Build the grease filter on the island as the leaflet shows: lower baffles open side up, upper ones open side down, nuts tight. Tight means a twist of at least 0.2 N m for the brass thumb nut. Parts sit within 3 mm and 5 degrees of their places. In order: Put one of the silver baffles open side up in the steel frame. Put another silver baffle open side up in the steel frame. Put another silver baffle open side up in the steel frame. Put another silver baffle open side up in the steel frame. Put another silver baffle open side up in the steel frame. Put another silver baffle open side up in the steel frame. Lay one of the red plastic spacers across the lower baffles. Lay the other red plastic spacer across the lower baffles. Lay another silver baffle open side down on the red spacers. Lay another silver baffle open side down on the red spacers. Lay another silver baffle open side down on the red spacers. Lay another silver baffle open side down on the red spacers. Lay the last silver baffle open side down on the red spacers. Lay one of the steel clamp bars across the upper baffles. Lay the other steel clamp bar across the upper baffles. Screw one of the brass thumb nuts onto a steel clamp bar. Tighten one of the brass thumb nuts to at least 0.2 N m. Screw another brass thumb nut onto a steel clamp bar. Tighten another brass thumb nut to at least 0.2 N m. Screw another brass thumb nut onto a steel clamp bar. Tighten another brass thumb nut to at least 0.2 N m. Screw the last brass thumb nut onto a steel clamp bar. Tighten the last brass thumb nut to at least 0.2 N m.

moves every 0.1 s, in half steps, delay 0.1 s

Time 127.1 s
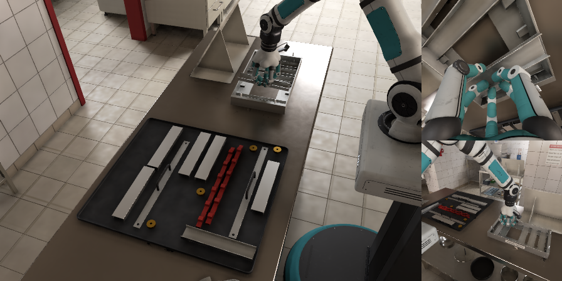C544 R543712556494600502465500406035t500468648i513496641m513518645r487518645l487496641e592584491

hold
hold
R501502494505500498500
R498508490509500496500
R497512492t500517492m502489496r498491497
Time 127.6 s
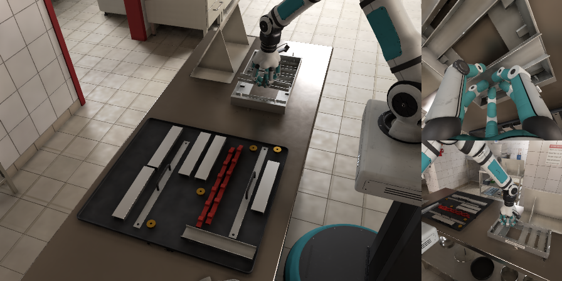C544 R543713556496600506465504406035t500468648i513496641m513518645r487518645l487496641e591583490

R502514496503500499500
R505514498
R508514497
R506514497499500497500
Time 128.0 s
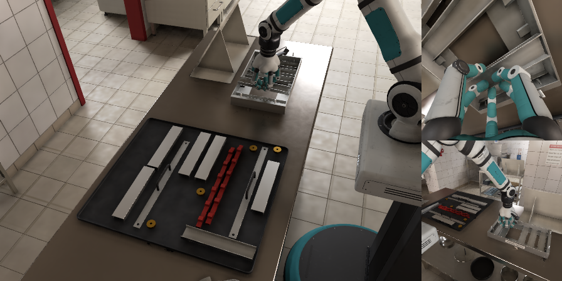C544 R544716555496600507465505406035t500468647i513496641m513518645r487518645l487496641e590584490

R504516497
R501518498498500495500
R498516499497500494500
R498516499498500495500
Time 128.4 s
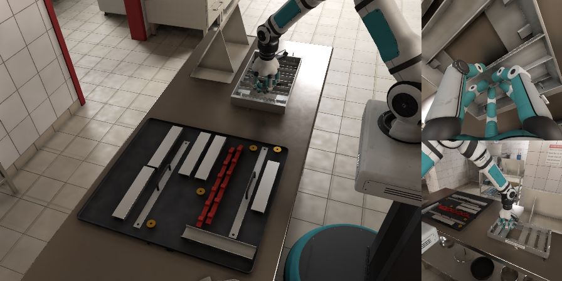C544 R544720555500600505466505406036t500468647i513496641m513518645r487518645l487496641e588587492

R500516500500500496500
R501512498
R501510498
R503506499
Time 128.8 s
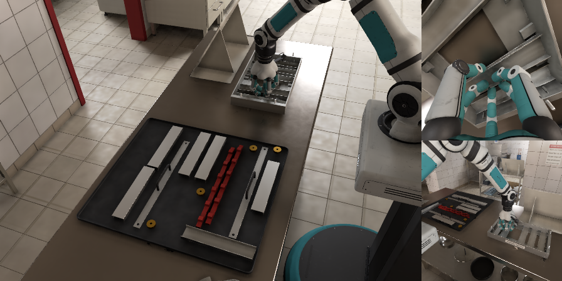C544 R543723555502600505466505406036t500468647i513496641m513518645r487518645l487496641e586590494

R503504499
hold
R501500498
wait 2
R501500498500500500500t500509497m500495499r499495499
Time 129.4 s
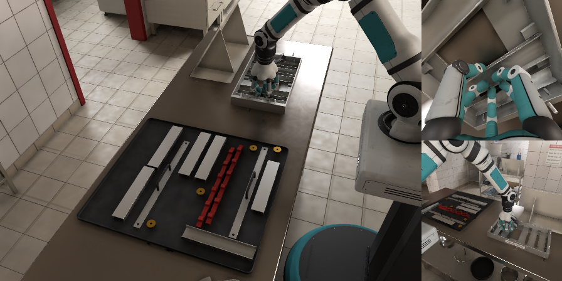C544 R544724555502600505466505406035t500468647i513496641m513518645r487518645l487496641e586590494

Rt500501500m499500500r500500501
Rt500499500i501500500m500501500r500501500l499500500
Rm501501500r499501500
Rt500500499i502499500l498499500
Rt500500499i502499500m502502500r498502500l498499500
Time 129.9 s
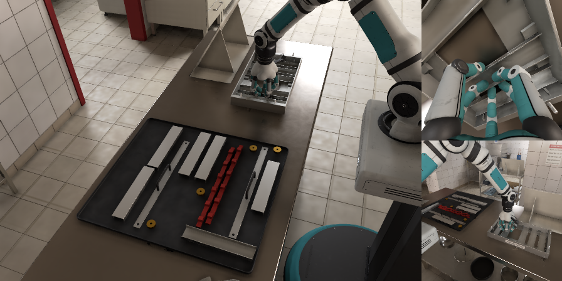C544 R544724555502600505466505406037t500465648i514495641m512519645r487518645l486495641e586590494

Rt500500499r498503500
Rm503503500r497503500
R501494498m503503501r497503501
R501486498m503503501
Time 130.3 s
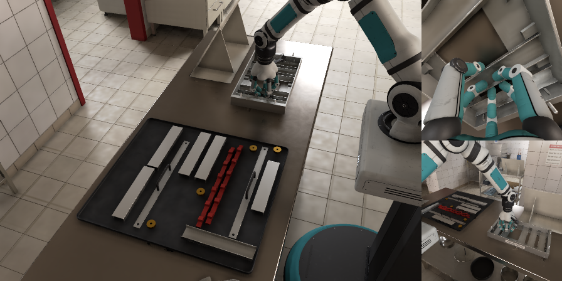C544 R544724555502600505466505406040t500465647i515495641m514520644r486520644l484495641e586590494

R501472498t500498500i502499500m504504501r496505501l498499500
R501454498i504499501m502502500r498503500l496499501
R502442496t500501500i510497504m503504501r498504501l490497504
R500438496i512497505r498503501l489497505
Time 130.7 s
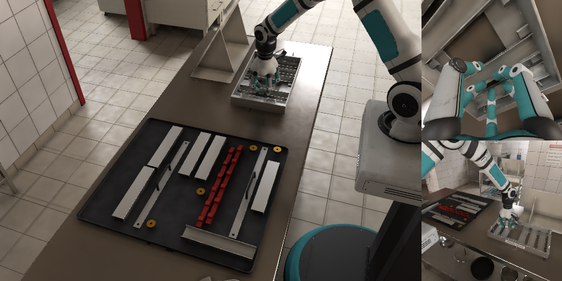C544 R543715555502600505466506406048t500463647i519494642m517523645r483524645l480494642e589586491

R498448486t500504499i511497504l490497504
R492464471t500502500m501502501l493498503
R487480452i504498501r499501501
R480490431l497499501
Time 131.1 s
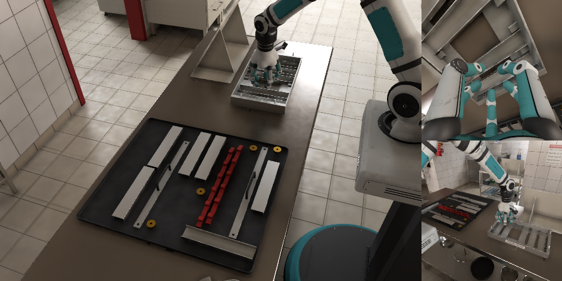C544 R542707549502600505466505406049t500467647i530491646m519526646r481526646l470491646e591580485

R476496413497500501500
R472498402
R471498399
R471498397
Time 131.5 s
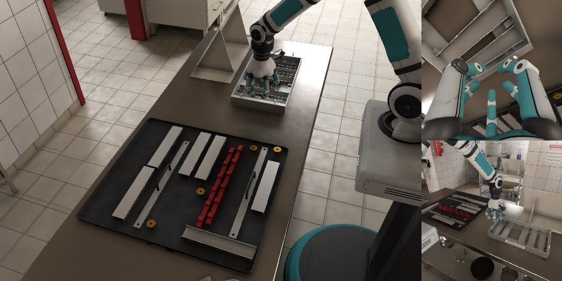C544 R536707532502600504466505406050t500467647i531490646m519526646r481527647l469490647e590577478

R471498395
R471498397497502501500
R471500397
R471500397
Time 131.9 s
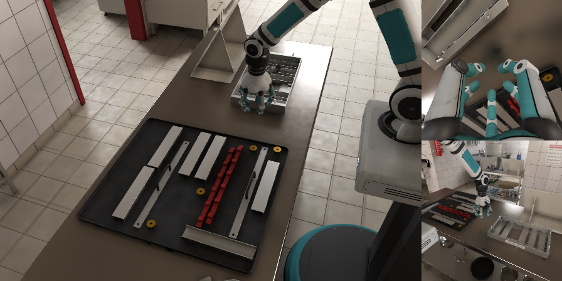C544 R529707507502600504465504407050t500467647i531490646m519526646r481527647l469490647e588572465

R471498397
R470498398
R471498397497500501500
R471498397
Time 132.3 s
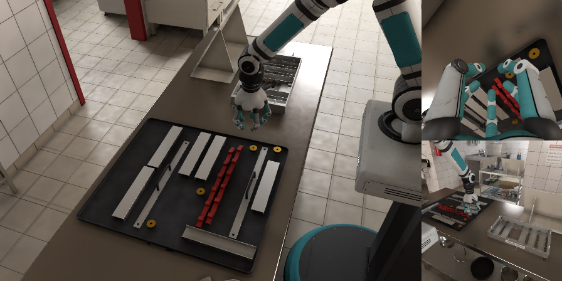C544 R522707484502600504465504407050t500467647i531490646m519526646r481527647l469490647e586570456

R472498398
R471500399497502501500
R471498399
R470498398496500503500
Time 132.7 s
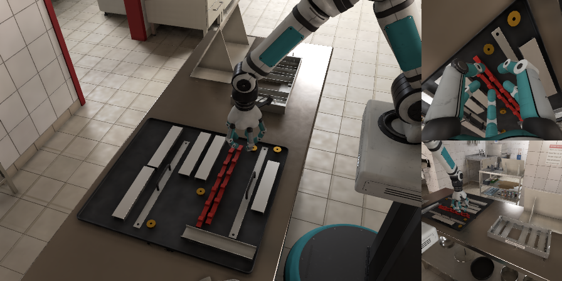C544 R516707462502600503464504407050t500467647i531490646m519526646r481527647l469490647e584571448

R470498398
R471498399497500501500
R471498399
R471498399
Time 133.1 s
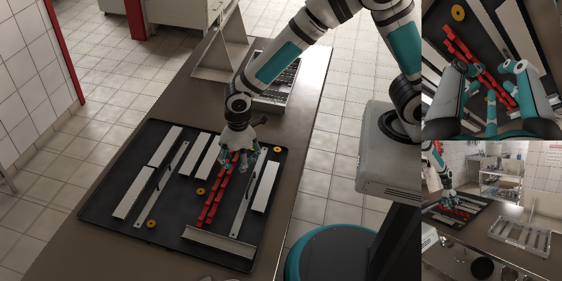C544 R509707439501600502464503407050t500467647i531490646m519526646r481527647l469490647e580572439

R472498398497500501500
R472500398
R470498398497502501500
R470498398
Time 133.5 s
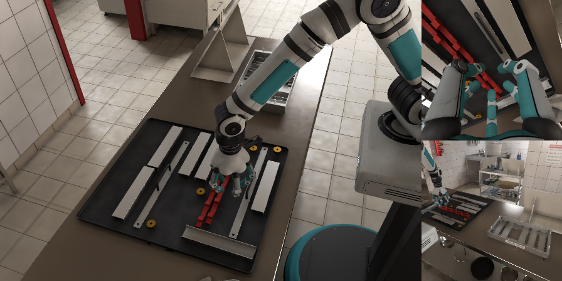C544 R502707417501600502463502407050t500467647i531490646m519526646r481527647l469490647e576576430

R471500399
R471502399
R474510407496500503500
R478520421
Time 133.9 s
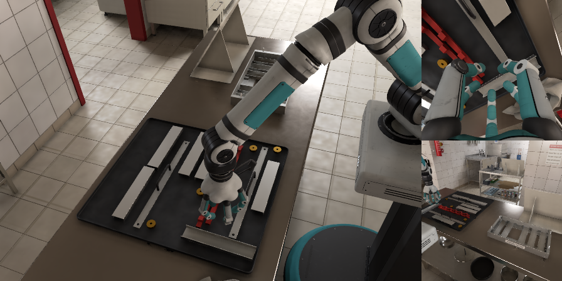C544 R495709395501600501463501407050t500467647i531490646m519526646r481527647l469490647e571582421

R484530440
R489534456
R495530475
R500520491
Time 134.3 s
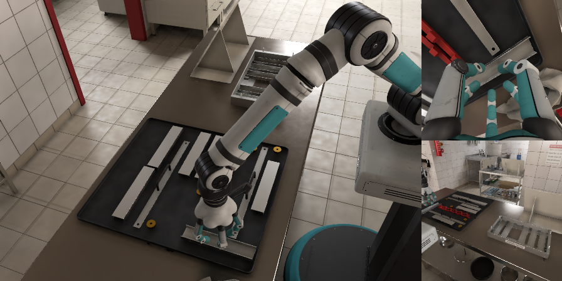C544 R493716385500600500463501407050t500467647i531490646m519526646r481527647l469490647e566589415

R500510500
hold
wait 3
R504498502
R505498503
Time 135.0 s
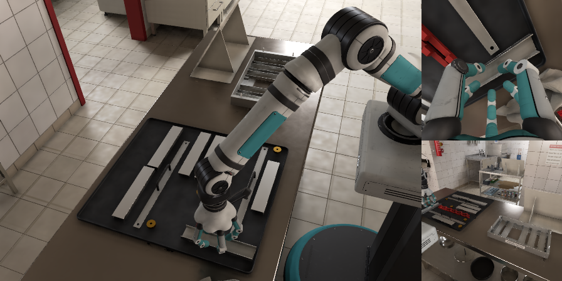C544 R492717385500600500463500407050t500467647i531490646m519526646r481527647l469490647e565589415

hold
R504496502
hold
hold
R504506502
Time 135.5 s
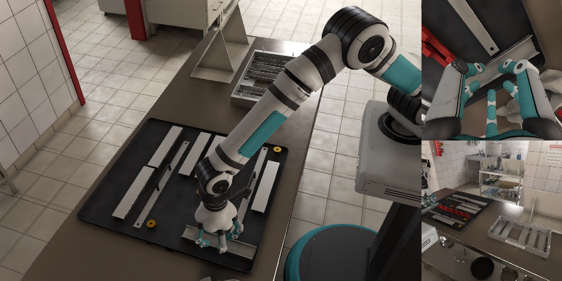C544 R493717385500600500463500407050t500467647i531490646m519526646r481527647l469490647e565589415

R504516502
R502520501
R502518501
R502518501
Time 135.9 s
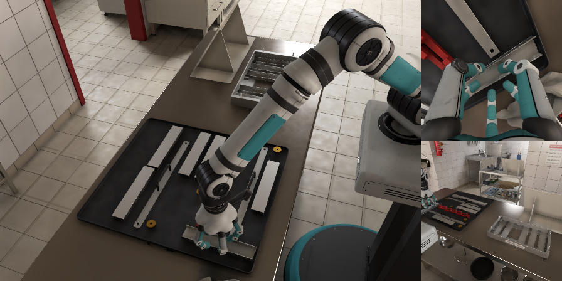C544 R493721385500600500463500407050t500467647i531490646m519526646r481527647l469490647e564591414

R504516502
R502512501
R502506501
R502502501
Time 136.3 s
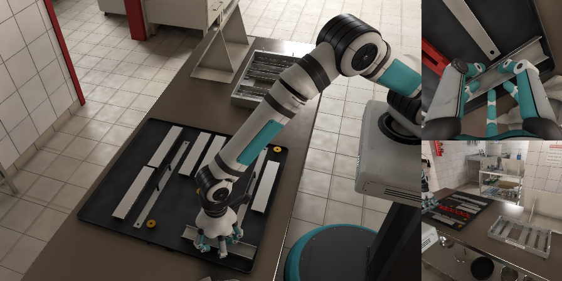C544 R493724385500600500463500407050t500467647i531490646m519526646r481527647l469490647e563593414

hold
Rt500504500i498501501m498497500r502497500l503501500
Rt500506500i497501501m497496500r503496500l505502500
Ri496502500r503496500
Rt500506500i495502500m499498500r503496500l505502500
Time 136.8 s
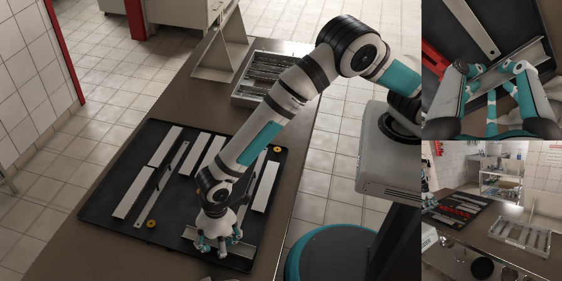C544 R493724385500600500463500407044t500470647i529490647m517524647r482525647l472491647e563593414

Rt500500499i495502500m501500500r500500499l504501500
Rt500505497i496501498m497495497r503495497l504501498
Rt500509496i492503496m493489495r507489495l509503496
Rt500513495i489504494m490486493r510485493l513504493
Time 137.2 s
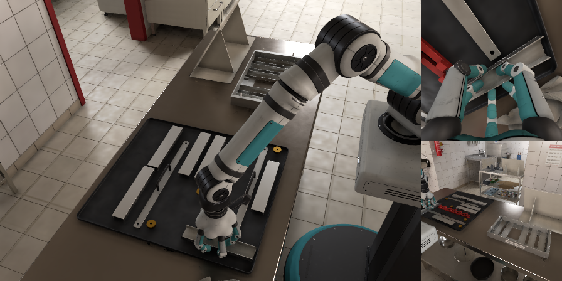C544 R493725385500600500463500407042t500471647i524492646m517524646r483524646l477493646e562593414

Ri490503495r508487494
Rm495489495r505489495l506502497
Ri498501499m499490496r502490496l501500499
Rt500514494r501490496
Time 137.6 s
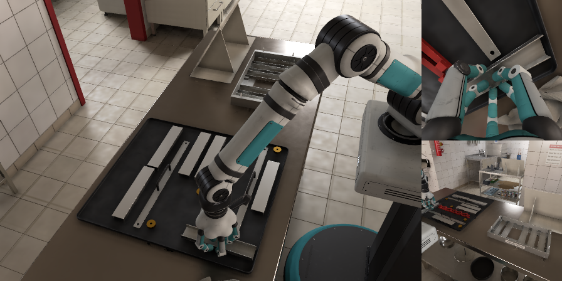C544 R492725385500600500463500407036t500470647i513496640m512521645r488521645l488496640e562593414

hold
R504494502m501490497r500489496
R504486502
R502470501m502489497r499489496
R502452501
R504438505r498488496
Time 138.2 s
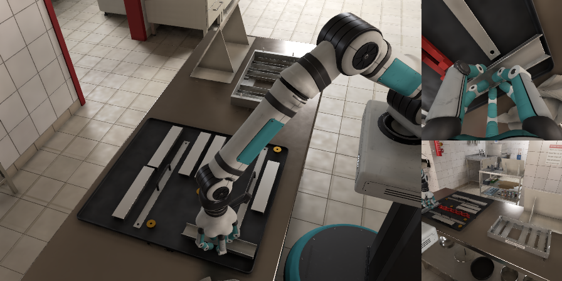C544 R492721385500600500463500407036t500470647i514496640m513520645r487520645l487496640e565590415

R507434513
R511440531t500515493m503489496r497488496
R517456550
R525472569
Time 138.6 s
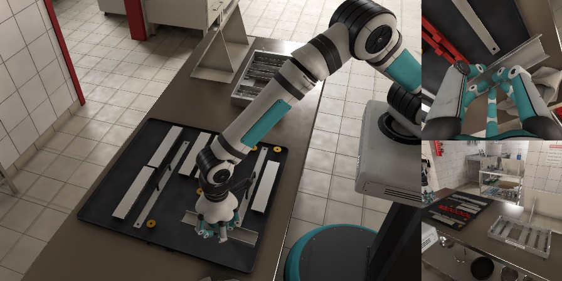C544 R494708389500600500463500407036t500469648i514496640m513519645r487519645l487496640e571582419

R529488587
R532494598502500501500
R534498603
R534498603
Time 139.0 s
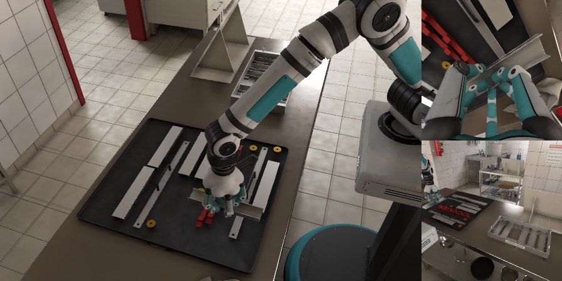C544 R500706408499600500463500407036t500468648i514496640m513519644r487519645l487496640e576576428

R536498604
R536496604502500501500
R536496604t500517492m503490497r497490497
R534498603
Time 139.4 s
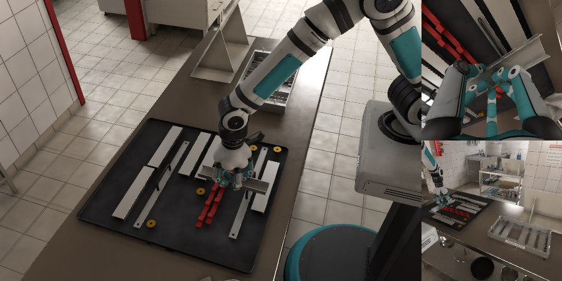C544 R507706431499600500463500407036t500468648i514496640m513519644r487519645l487496640e581572438

R534498603502500501500
R534498603
R534498603502498501500
R536498604
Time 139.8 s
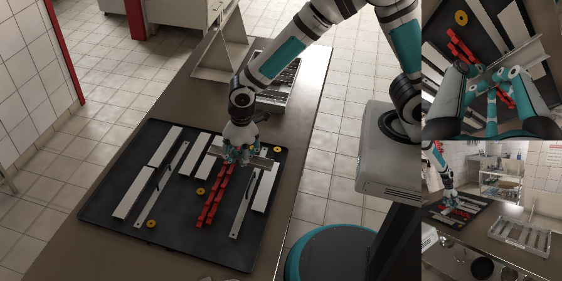C544 R513706453498600500463500407036t500469647i514496640m513519644r487519645l487496640e585569446

R536498604502500501500
R534496603
R534498603502500501500
R534498603
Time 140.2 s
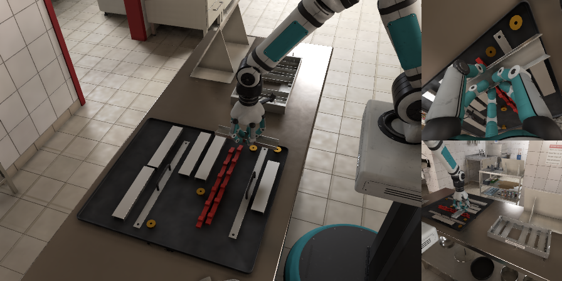C544 R520706475497600501464500407036t500469647i514496640m513519644r487519645l487496640e589569454

R534498603502500501500
R534498603
R536498604
R534498603502500501500
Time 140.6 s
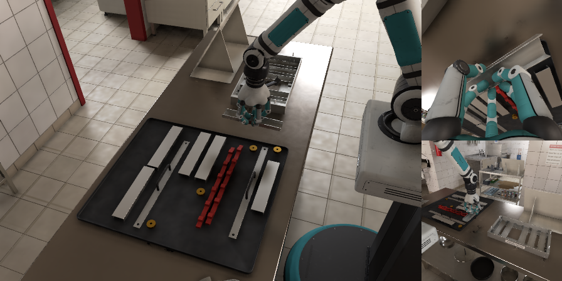C544 R526706495497600501464499407036t500469647i514496640m513519644r487519645l487496640e590570461

R534498603
R534498603502498501500
R534498603
R534498603502500501500
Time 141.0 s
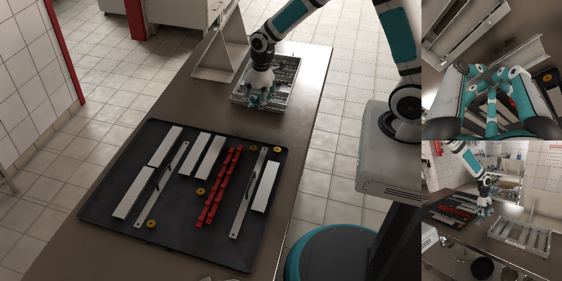C544 R534706520496600501465499406036t500469647i514496640m513519644r487519645l487496640e592573473

R534498603
R535498602504500502500
R535498602
R533498601
